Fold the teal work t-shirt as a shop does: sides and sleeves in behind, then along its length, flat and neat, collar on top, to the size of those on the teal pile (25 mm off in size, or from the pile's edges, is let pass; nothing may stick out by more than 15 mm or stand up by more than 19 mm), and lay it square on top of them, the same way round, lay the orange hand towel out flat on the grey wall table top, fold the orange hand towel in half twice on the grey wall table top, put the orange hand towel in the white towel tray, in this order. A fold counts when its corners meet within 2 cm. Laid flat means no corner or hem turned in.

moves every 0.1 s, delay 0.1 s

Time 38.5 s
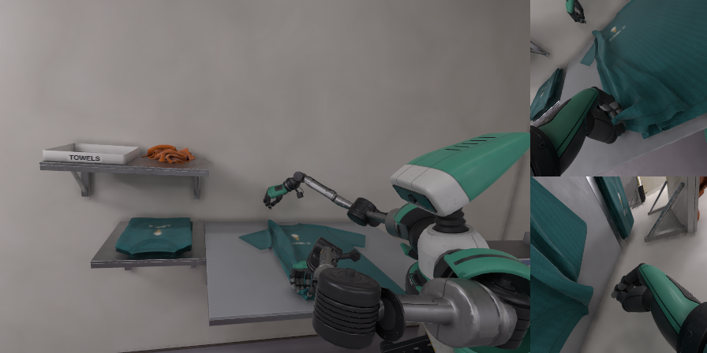C511 R517607606485588545403495478000t513555619i520549623m503554624r488550622l472553609e609587542 L545633458500600500526501403006t516459621i521439624m504437624r487439622l472437609e537570352

L500503499t502485494i499510497m500505499r500502500l500502500
Lt502487495m500505499
L500503499t501489495r500503500l500503500
Lt502488495i500510497m500505499
Ll500502500
Lt502482491i500514495m500506498r500501500
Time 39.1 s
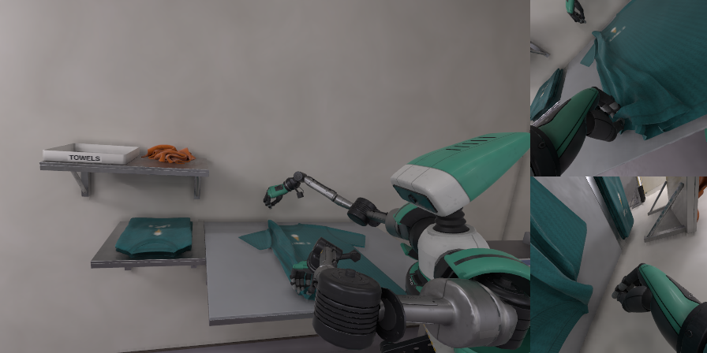C511 R517607606485588545403495478000t512554619i519549623m503555624r488550622l472553609e609587542 L545633458500600501526501403001t516456621i521441624m504440624r487442622l472441609e537570352

Lt503480490i499515495m500507497r500502500l500501500
Lt503479490
Li499515494m501507497l500501500
Lt503478489i499516494m501508497r500501500l500502500
L500503499
L500503499
Lr500501500
Li500517494m500509497
hold
Lt503477489r500501499l500501500
Lt503476488i498517493r500502499
Rt506512494i501491496m502494498r500502500l500501500 Li498518493m501509496
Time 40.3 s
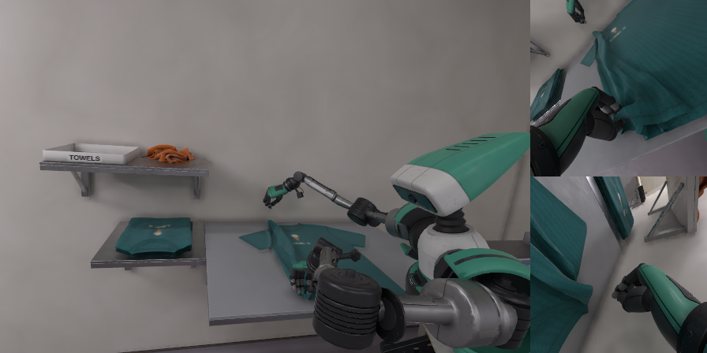C511 R517607606485588545403495478000t512554619i519549623m503555624r488550622l472553609e609587542 L545633458500600501526501403000t516456621i522441625m504441625r487445622l472444609e537570352

R501500499t504499500i501498499m501497499r500504500l500503500 Ll500501500
R501501498t503481505i501511502m501505501r500507500l500508500
R502502496t502483505i500507502m500501501r500504500l500504500 Lm500510496
R502503495t502479505i500512502m501507501r500508500l500506500
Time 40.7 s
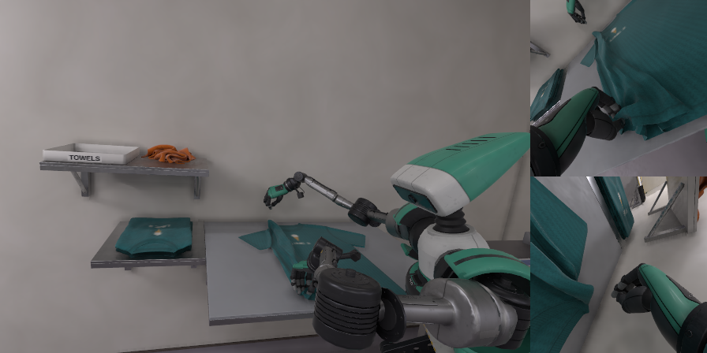C511 R517607605485588545403495478000t513553619i521550623m503555624r488555622l472558609e610587542 L545633458500600501526501403000t516456622i520441625m505441625r487447621l472445609e537570352

R503505494t502483506i500508503m500504502r500503500l501502500
R503508494t502478506i500513502m501509502r500507500l500507500 Lt503475487r500501500
R503510494t502483506i500508502m500504502r500501500l500502500
R503512494t501489501i500507500m501506500r500506500l500506500
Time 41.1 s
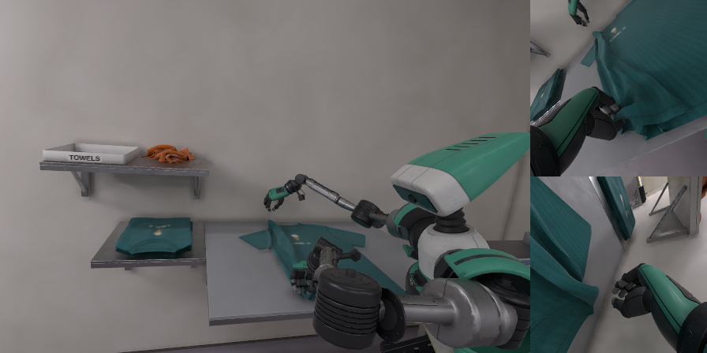C511 R518609603485588546403495478010t514536624i521560625m504561625r488562622l472563609e613589543 L545633458500600501526501403000t516456622i520441625m504442625r487447621l472445609e537570352

R503514494t500498500i500501500m500501500r499500500l501500500
R502519494t500494500i500506500m500506500r500505500l500505500
R502523494t500490500i500509500m500510500r500509500l500509500
R501524495t500485500i500515500m500514500r500513500l500515500
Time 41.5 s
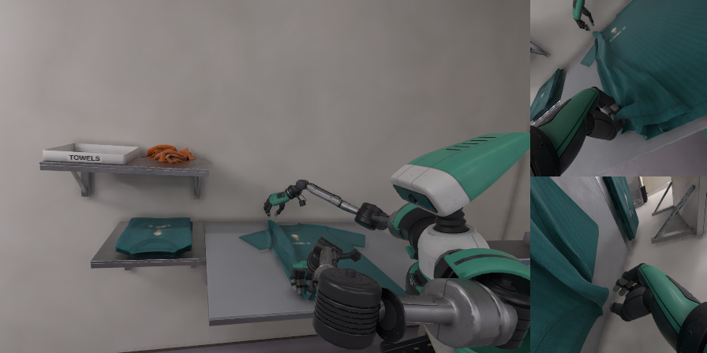C511 R520616600485588546403495478021t515529624i521565625m504565625r487565622l472567610e618592544 L545633458500600501526501403000t516456622i520441625m504442625r487447621l472445609e537570352

R501523496t500482500i500517500m500517500r500517500l500516500
R501517497t500482500i500517500m500516500r500517500l501514500
R501511498m500512500r500513500
R500505499
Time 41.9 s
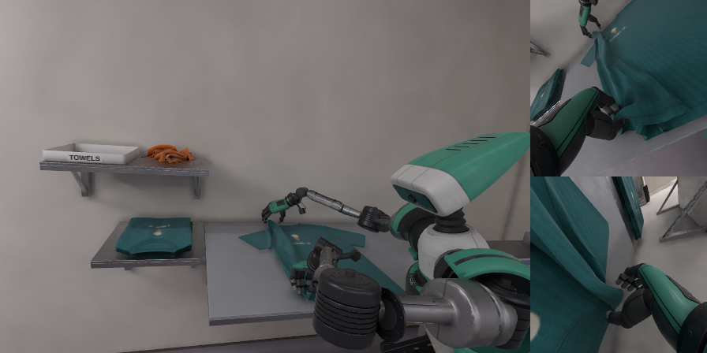C511 R520624599485588546403495478062t514509625i521585626m504585626r487585622l473587610e621595544 L545633458500600501526501403000t516456622i520441625m504442625r487447621l472445609e537570352

Ri500502500l500503499
hold
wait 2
R500501499t501505500i500496500m500496500r500496500l500497500
R501503497i500498500m500499500r500494500l500496500
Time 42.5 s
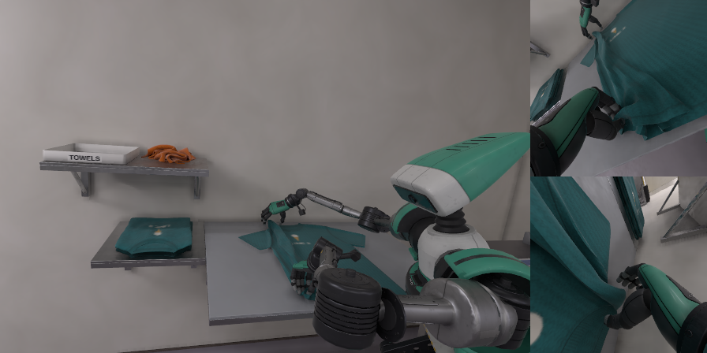C511 R520625599485588546403495478070t514504624i521589626m504589626r487590622l473589609e621595544 L545633458500600501526501403000t516456622i520441625m504442625r487447621l472445609e537570352

R501504496500500501500t501516499i500492500m500496499r500494500l499497500
R501503497t500503500i500497500m500496500r500498500l499501499
R500502498t500504500i500495500m500495500r500496500l499503498
Ri500497500m500495500r500496500l499504498
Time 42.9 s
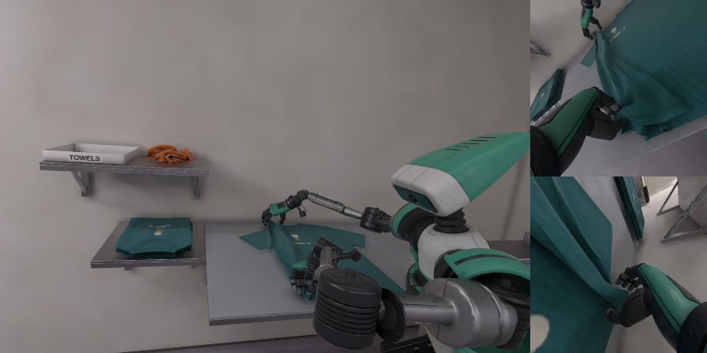C511 R520626597484588546403494478054t515514624i521583626m504584625r487584622l473582611e623596544 L545633458500600501526501403000t516456622i520441625m504442625r487447621l472445609e537570352

Rt500507500m500499500l499500498
Rt501517498i500492499m500497499r500496500l499497498
Rt500503500i500496500m500495500r500496500l499503498
Rt499499500i500496500r500495500l500499499
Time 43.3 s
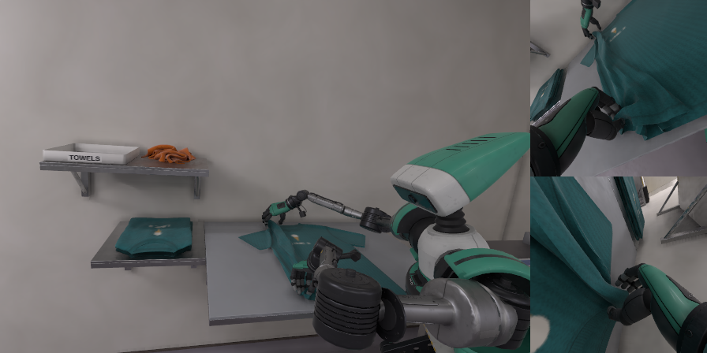C511 R520626597484588546403494478040t516524624i521577625m504580625r487579622l473580610e623596544 L545633458500600501526501403000t516456622i520441625m504442625r487447621l472445609e537570352

Rm500496501l500496500
Rt500502500i500495500m500495500r500495500l500489500
Ri500495500m500495500r500495500l500495500
Ri500495500m500495500l500495500
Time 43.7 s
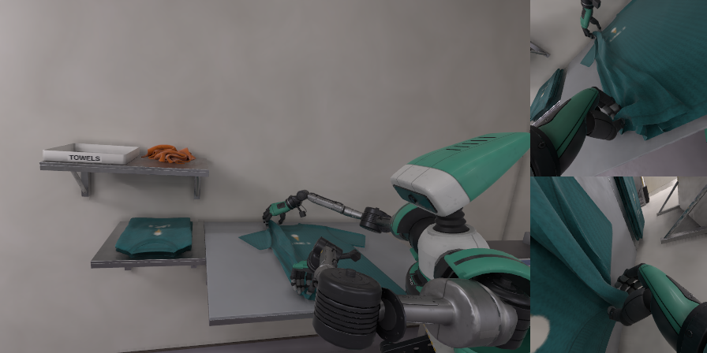C511 R520626597484588546403494478038t515521624i521573625m504574625r487573622l472575609e623596544 L545633458500600501526501403000t516456622i520441625m504442625r487447621l472445609e537570352

Rt500505499m500498499r500495500l500495500
Rt501516496i500491498m500495499r500495500l500494500
Rt502525493i499487497m500493498r500495500l500495500
Rt503527491i499485496m500492498l500496500
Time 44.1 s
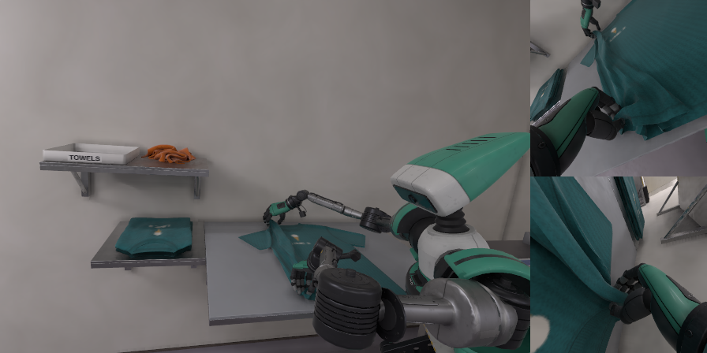C511 R520626597484588546403494478021t516532622i521565624m504569624r487567622l472569609e623596544 L545633458500600501526501403000t516456622i520441625m504442625r487447621l472445609e537570352

Rt502521492i499488496m500492498r500496500l500496500
Ri500489497m500493499r500495500l500495500
Rt502514494i500488496m500493499r500495500l500495500
Rt502515493i500487496r500496500l500496500
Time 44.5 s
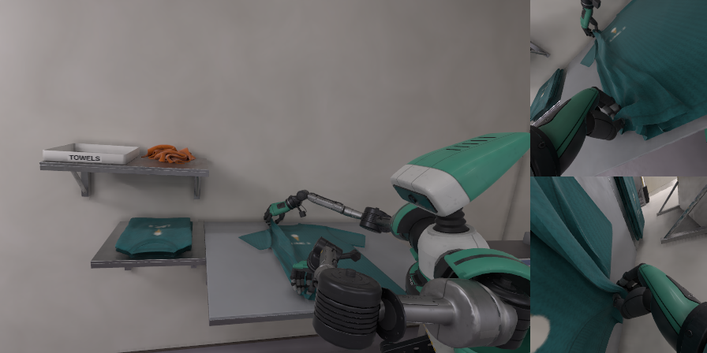C511 R520626597484588546403494478001t517545619i520560624m504561623r487562622l472564609e623596544 L545633458500600501526501403000t516456622i520441625m504442625r487447621l472445609e537570352

Rt502517492i499485495m501493498r500496500l500496500
hold
Rt502518491i500484494m501493497r500497500l500497500
Rt502519491i500483494m500493498r500497500
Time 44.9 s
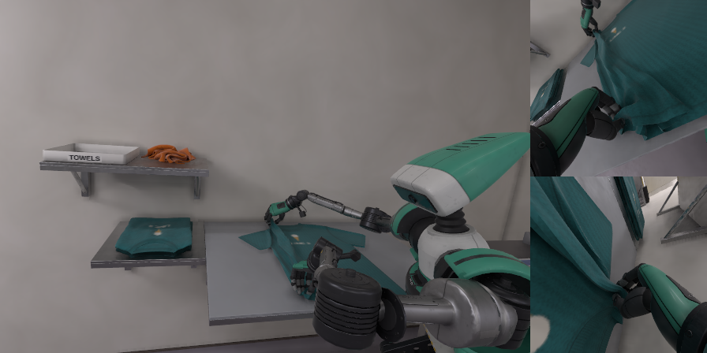C511 R520626597484588546403494478000t517544620i520559624m504559624r487558622l472559609e623596544 L545633458500600501526501403000t516456622i520441625m504442625r487447621l472445609e537570352

hold
Rl501499500
Rt502521490i499482493m500492497r500498500l500498500
hold
Rm501491497l500498500
Rt502522489i501481492
Rr500499499
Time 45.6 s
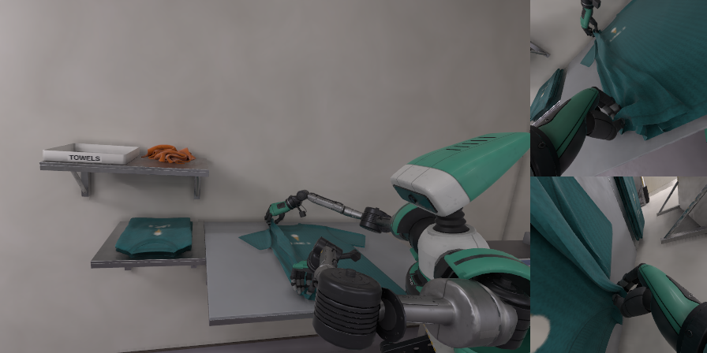C511 R520626597484588546403494478000t516544621i519560625m504558625r487554622l472556609e623596544 L545633458500600501526501403000t516456622i520441625m504442625r487447621l472445609e537570352

Ri500480493m500491496l500499500
Rt502522489
R500501500i499480492r500499500
Rt503524488i501479492m500491496r500498500l500499500
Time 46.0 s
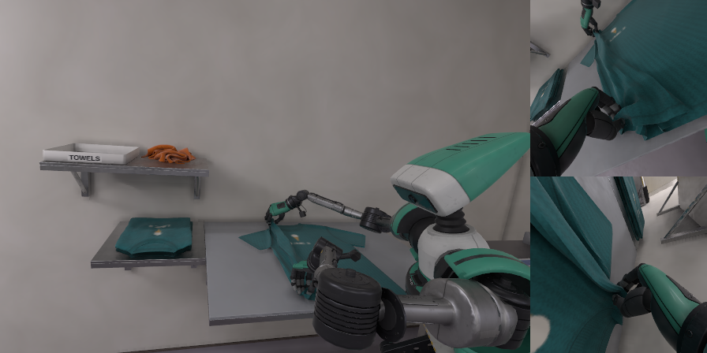C511 R520626597484588546403494478000t516544621i518559626m504558625r487553621l472555609e623596544 L545633458500600501526501403000t516456622i520441625m504442625r487447621l472445609e537570352

hold
Rm501490496l500499500
Rl500499500
Rt503525487r500499500
Ri501478491 L500503499
R500498500m500490495r500499500 L499501499
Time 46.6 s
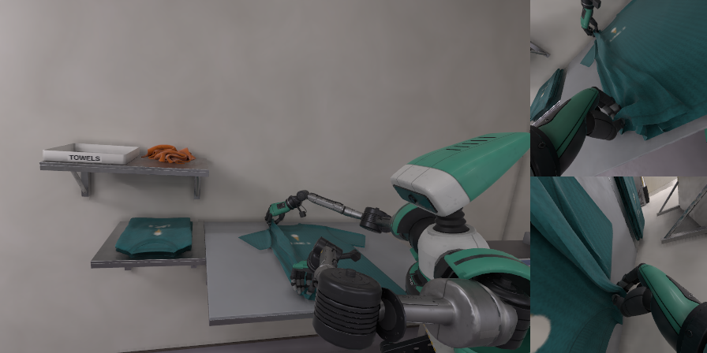C511 R520626597484588546403494478000t517544622i520559626m505557626r487552622l472553609e623596544 L545633458500600501526501403000t516456622i520441625m504442625r487447621l472445609e537570352

R499497500l500499500 L499497499
R499494500500501500500i490482492m500488494r500498500 L498489498500500501500l500501500
R498492499t499527486i489483493 L498480498501501502500i499519492
R498488498500501501500 L498472498501501503500
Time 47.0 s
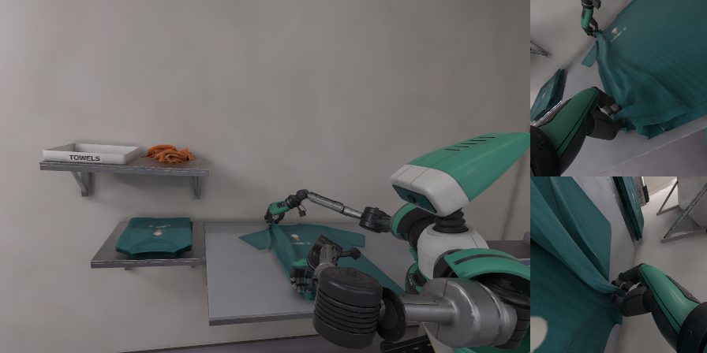C511 R520625597485588546403494478000t520543622i529557626m504559626r487551622l472552609e623595544 L545630457499600501526501403000t516456622i520441626m504442625r487447621l472445609e537569351

R497486497i493480492 L498468497501501503500
R497485498500501501500i496479491m500489495 L498465497501501503500e505481494
R496485498 L498464497501501503500
R497485498500501501500 L497464497500501503500
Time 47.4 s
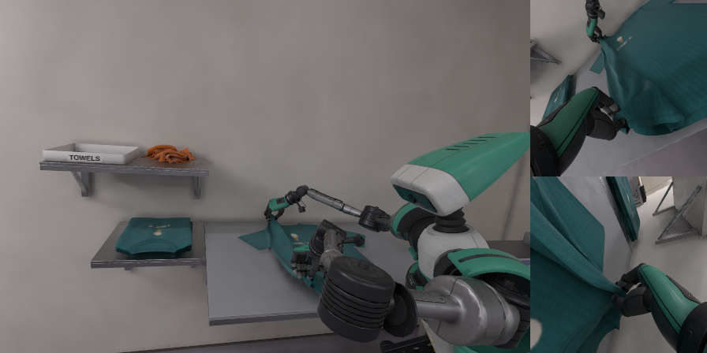C511 R519619596484588546402493479000t517543622i521558626m504558626r487550622l472552609e622594544 L544617456495600502524504403000t515456622i518441625m504442625r487447621l472446609e539564348

R497485498 L497465497500501503500
R497484498500501501500 L497464498501501503500
R497484498 L497464497501501503500
R497484498501501501500 L497464497501501503500
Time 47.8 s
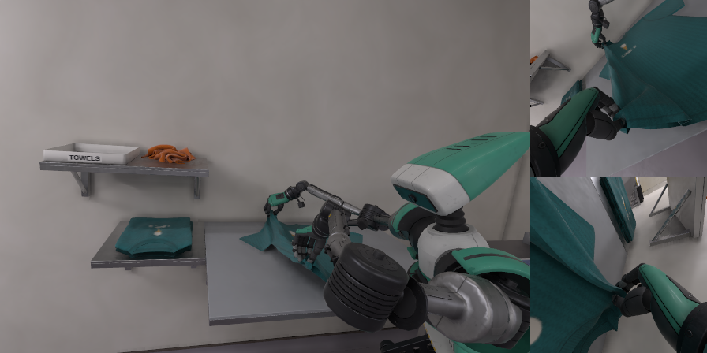C511 R518613596484588546402492481000t516543622i520558626m504557626r487550622l472552609e621593544 L542603456490599504523506403000t515456622i518441625m504442625r487447621l472446609e541558347

R497485498500502501500e498497500 L497464497501501503500e506485495
R497485498e495495501 L497465497501501503500
R497485499500501501500 L497466497501501503500
R497487499 L498471498501501502500
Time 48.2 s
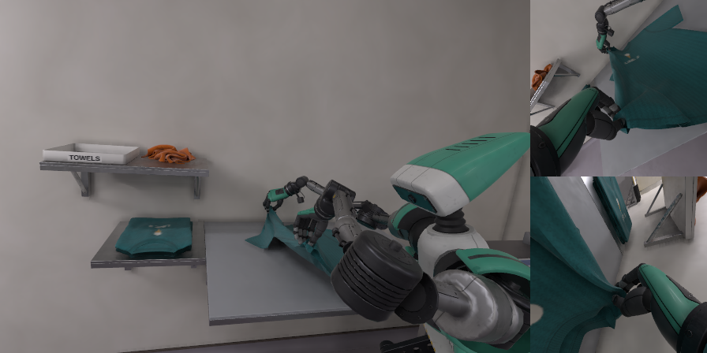C511 R516607595484587546402491482000t516543622i520558626m504557626r487550622l472552609e619591544 L541588454486599505521508403000t515456622i518441625m504442625r487447621l472446609e543552345

R498491498i500478491 L499477498501501502500
R499494499500501500500 L499484499
R499496499 L499490499
hold
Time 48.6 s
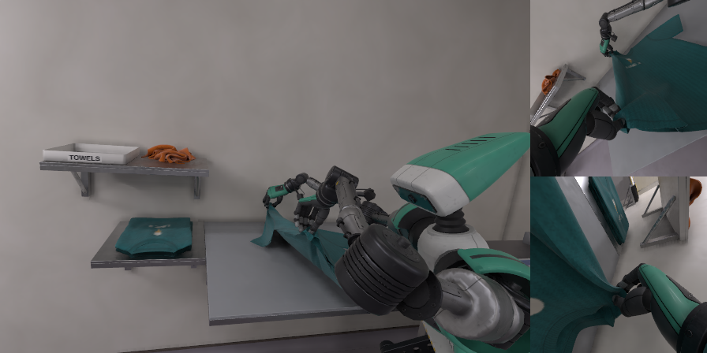C511 R516604594484587546402490483000t515543622i518559626m504557626r487550622l472552609e618590544 L540580454484598506520509402000t515456622i518441625m504442625r487447621l472446609e544550344

hold
R500499500
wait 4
R500497499500500501500 L500496498501500501500
R501494497499500502500 L499493496501500502500
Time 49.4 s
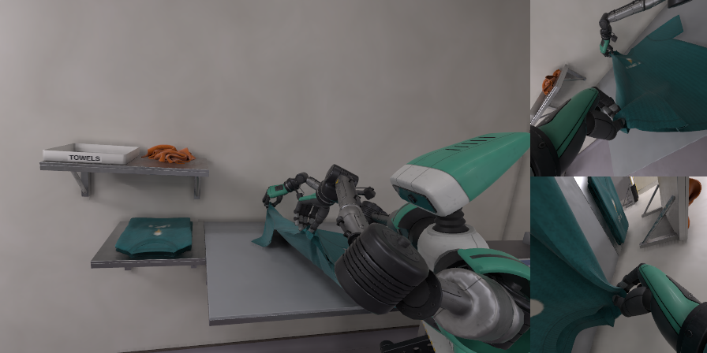C511 R515603594484587546402490483000t515543622i518559626m504557626r487550622l472552609e617590544 L540579454484598506520509402000t515456622i518441625m504442625r487447621l472446609e544549345

R501488495499500503500 L497487493501501504500
R501483493498501503500 L496482490500501505500
R501478490497501504500 L494475487499501506500e507491492
R501473488497502505500 L492471485499502506500e508490492
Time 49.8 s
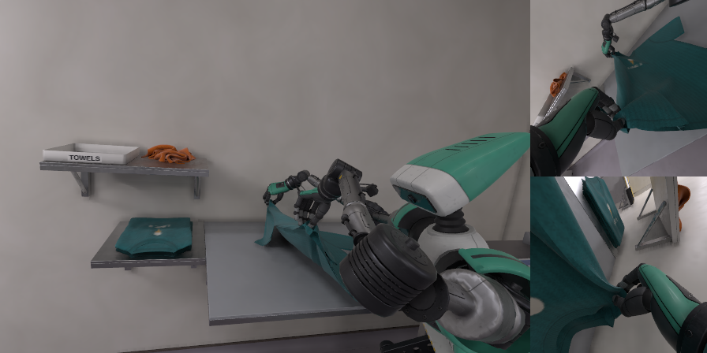C511 R515598592480588544402486484000t515543622i518559626m504557626r487550622l472552609e619589544 L539574451478597507518511402000t515456622i518441625m504442625r487447621l472446609e546549342

R502471487497502505500 L491469484499502507500
R501470486497502506500 L490469483499502507500
R501471485496502506500 L490468483499502508500
R501471485496502506500 L490469483499502507500
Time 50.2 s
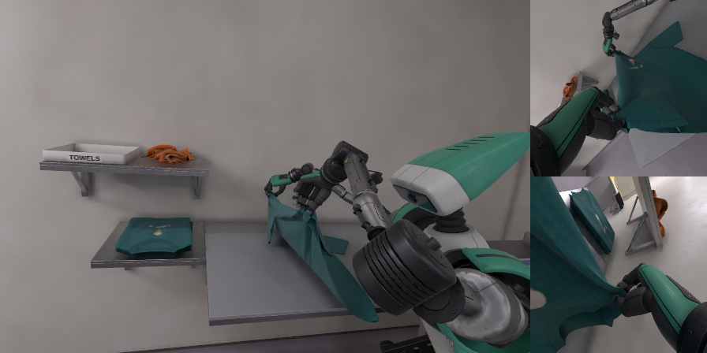C511 R516587586474588541403478487000t515543622i518559626m504557626r487550622l472552609e620587545 L535561444469595507514511402000t515456622i518441625m504442625r487447621l472446609e549545339

R502471485497501506500m501489495 L490469483499502508500
R502471485497501506500t504526487 L490469483499503508500
R502471485497502505500 L490470482499503508500e508494492
R501471485497502505500 L490471482499502507500e508494492
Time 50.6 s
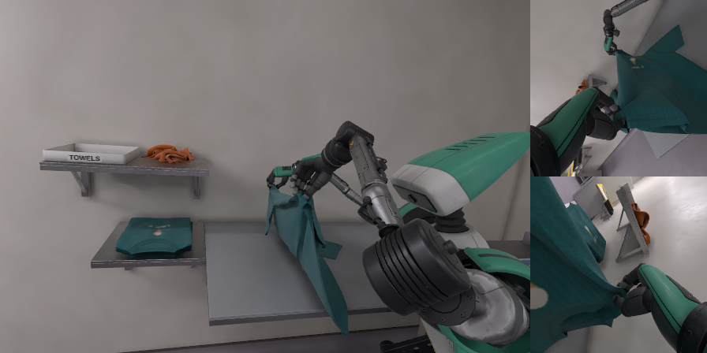C511 R517575580468587537405469491000t515543622i518559626m504557626r487550622l472552609e622586545 L530549438459591507509511401000t515456622i518441625m504442625r487447621l472446609e551544336

R501472484497502506500l501499500 L489472482499502507500e507495493
R502472484496501506500 L489471482499502508500
R503472484496501506500t504527486 L489472482500503508500
R502472483497502506500 L489472481500503508500
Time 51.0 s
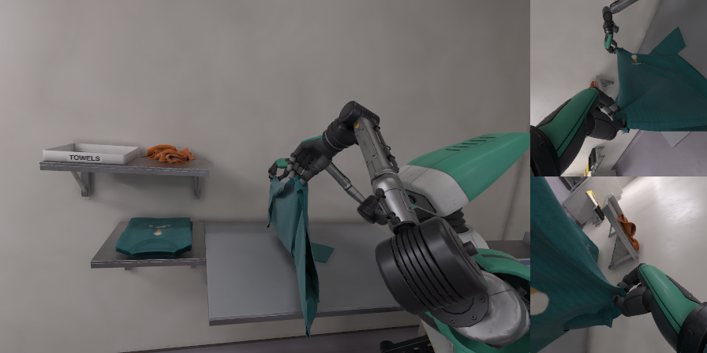C511 R517564573462586533408462494000t515543622i517559626m504557626r487550622l473551609e621584546 L526537430450586507505511401000t515456622i518441625m504442625r487447621l472446609e554542333

R502473482497502506500 L489474481500503508500
R502473483497501506500 L489474481500502508500
R503473483497501506500 L489474481500502507500
R503473483497501506500 L488475482500502507500
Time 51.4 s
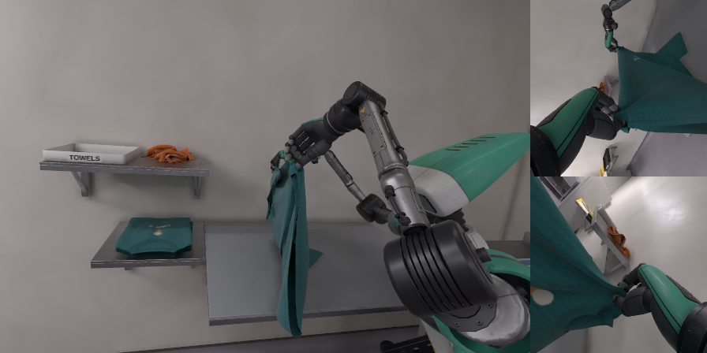C511 R518553566456584530411454498000t515544622i517559626m504558626r487550622l473551609e620583545 L521527423441581509499511401000t515456622i518441625m504442625r487447621l472446609e555542331

R503473482497502506500e497493500 L488476481500503508500e505497495
R502474482497502505500 L488476481500503508500e505497495
R503474481497501505500 L488476480500503508500e504497496
R503474480497501506500 L488477481499502508500
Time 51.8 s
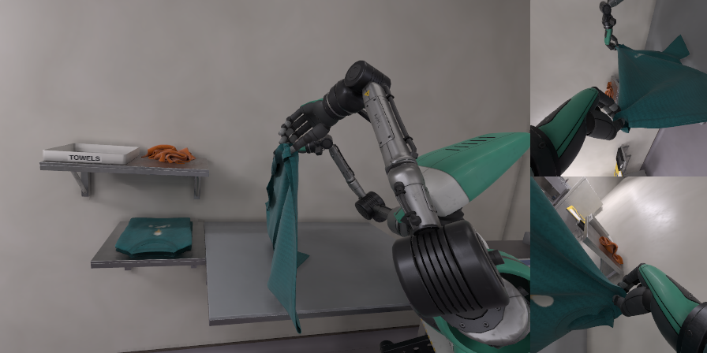C511 R519543559450582528415447502000t514544622i517559626m504558626r487550622l473551609e618580545 L516517415434574512494511401000t515456622i518441625m504442625r487447621l472446609e557541329

R503474481498501506500r500499499 L487477481500502508500
R503475481498501506500 L488477481500502508500
R504475480497501506500 L487478480500502508500
R504475479497501506500 L487478480500502508500
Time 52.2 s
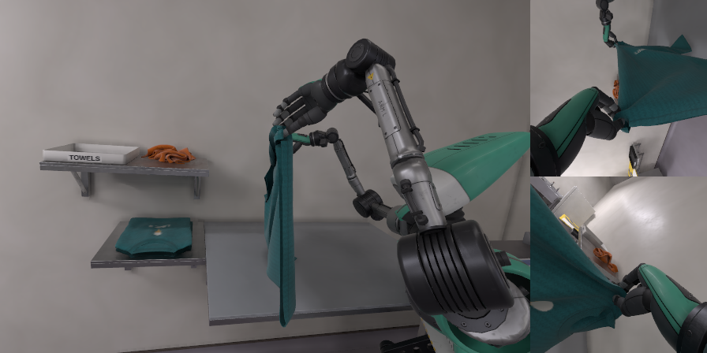C511 R520532551444579525420441505000t514544622i517559627m504558626r487550621l473551609e615578544 L510507407427567514490509401000t515456622i518441625m504442625r487447621l472446609e558540329

R504475479498501506500 L487478480500502508500
R503475479498501506500 L487478480500502508500
R504476479498501506500 L487479480500502508500
R504476478498501506500 L486479480500502508500
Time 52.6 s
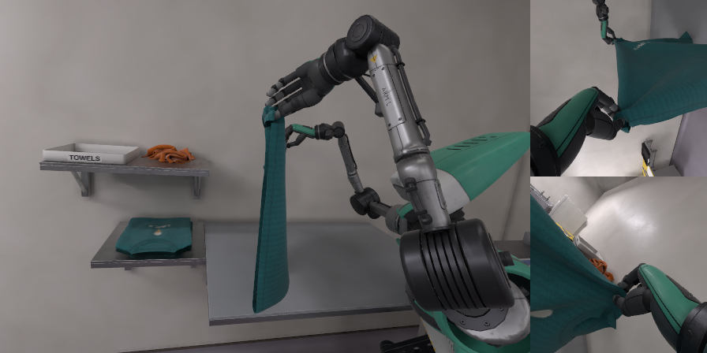C511 R522522542438575523425434509000t514544622i517559627m504558626r487550621l473551609e611576543 L505498399420558516485508401000t515456622i518441625m504442625r487447621l472446609e558539329

R504476477498500506500 L486480480500502508500e503496501
R504476477498500506500 L487480480500502508500e504494501
R504476477498501506500 L486481480500502508500
R505476477498501506500 L486481480501502508500
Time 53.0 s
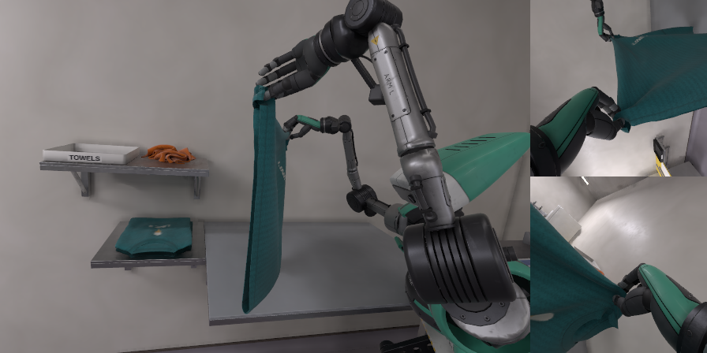C511 R523513533432570521431429511000t514544622i517559627m504558626r487550621l473551609e606572541 L499490391415549519481505402000t515456622i518441625m504442625r487447621l472446609e559538329

R505478477498500506500 L486483480501501508500
R504479478498500506500 L486484481501501507500
R503481480499500505500 L488486484501501507500
R503484484499501504500 L490488487501501505500
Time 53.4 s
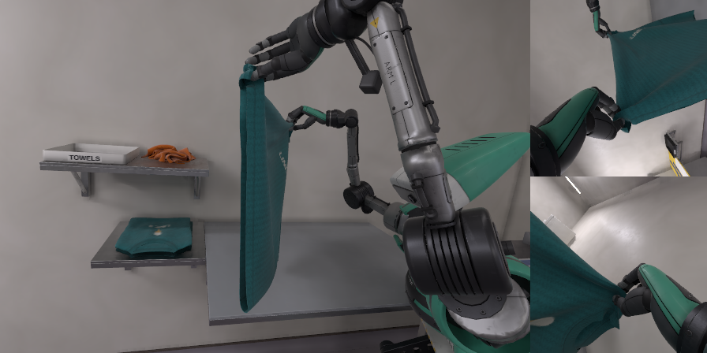C511 R525504524426565520437424514000t514544622i517559627m504558626r487550621l473551609e602568539 L493483383411540521478504402000t515456622i518441625m504442625r487447621l472446609e559536331

R503490489499501503500 L494492491500501504500
R502494493499500502500 L497494494
R501497497 L499497498
hold
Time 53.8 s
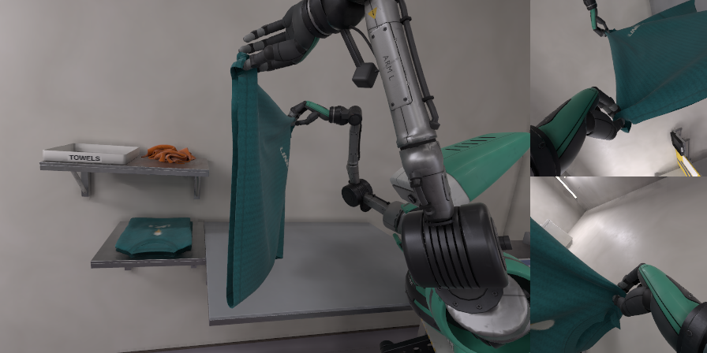C511 R526500520424562519440422515000t514544622i517559627m504558626r487550621l473551609e599566537 L491480380410536523477504403000t515456622i518441625m504442625r487447621l472446609e559535332

hold
hold
hold
hold
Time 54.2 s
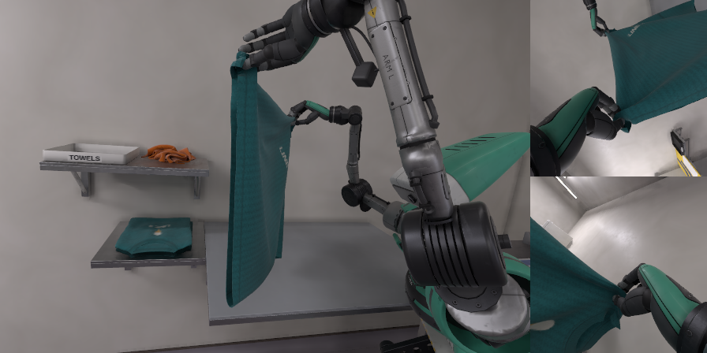C511 R526500520424562519440422515000t514544622i517559627m504558626r487550621l473551609e599566537 L491480380409536523477504403000t515456622i518441625m504442625r487447621l472446609e559534333

hold
R501499501 L501499499
hold
hold
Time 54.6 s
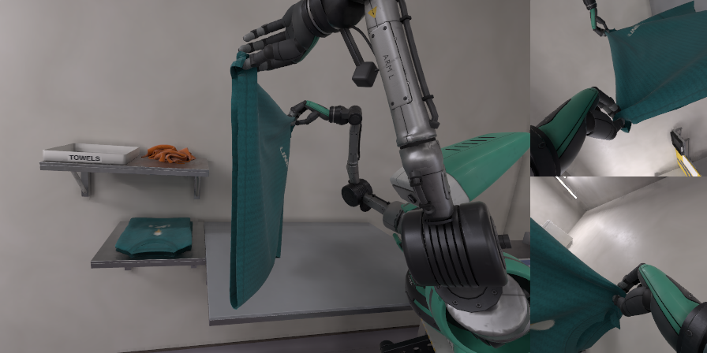C511 R526500520424562519440422515000t514544622i517559627m504558626r487550621l473551609e599566537 L491480380409536523477504403000t515456622i518441625m504442625r487447621l472446609e559534333

L501499500
R501499500
hold
hold
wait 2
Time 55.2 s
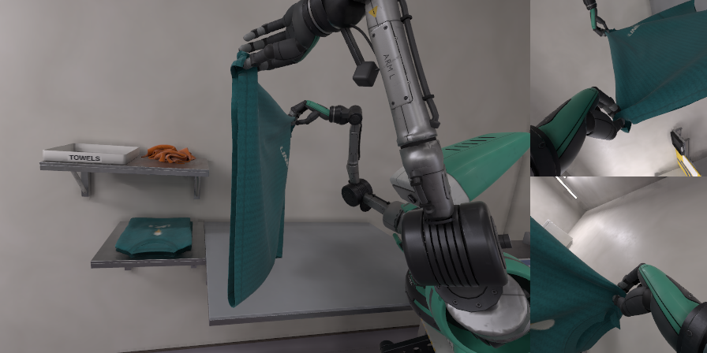C511 R526500520424562519440422515000t514544622i517559627m504558626r487550621l473551609e599566537 L491480380409536523477504403000t515456622i518441625m504442625r487447621l472446609e559534333

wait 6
B500501498
B501502492
B503505483
B504507473
B505510463
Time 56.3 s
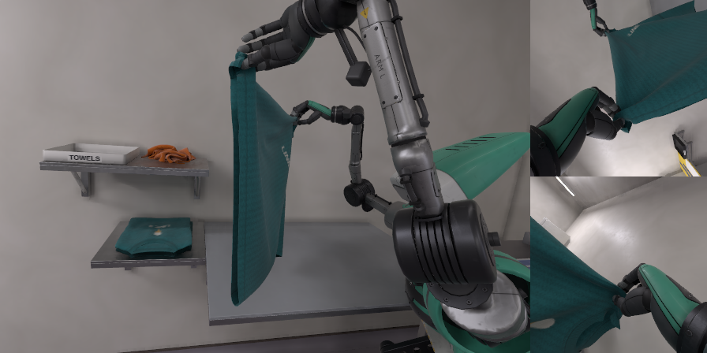C511 R529500523425562521440422517000t514544622i517559627m504558626r487550621l473551609e601566537 L489479384410536525474504403000t515456622i518441625m504442625r487447621l472446609e557534334

B507512454
B508515446
B509517439
B510518432
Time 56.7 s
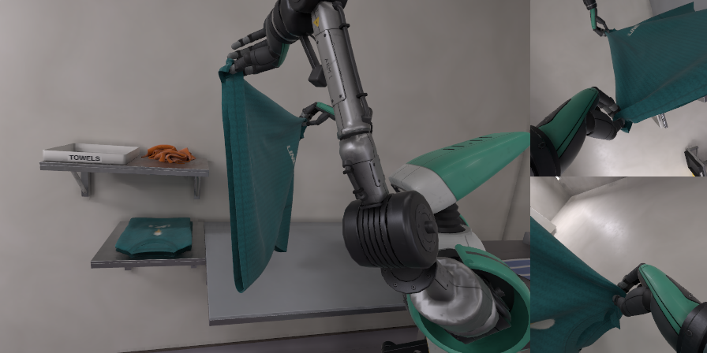C511 R540500533428562531443422525000t514544622i517559627m504558626r487550621l473551609e613566537 L482480400414536537461504408000t515456622i518441625m504442625r487447621l472446609e544534341

B512520426
R500500500 B513521421
B513522417
B513522414
